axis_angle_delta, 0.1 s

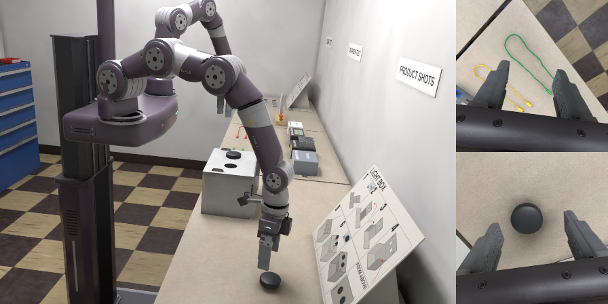R 501 -334 80, 0 1 -100, 26 97 1, 80. L 271 501 243, 1 0 -100, -63 78 0, 58. Base. Camera 454 -1194 651, -9 94 -33, 99 11 7

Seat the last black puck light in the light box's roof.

right position: 0.5 -1.5 -2.3; rotation: -0.82 -0.15 -0.56 0.5
left position: 0.0 0.0 0.0
base: 0.0 0.0 0.0
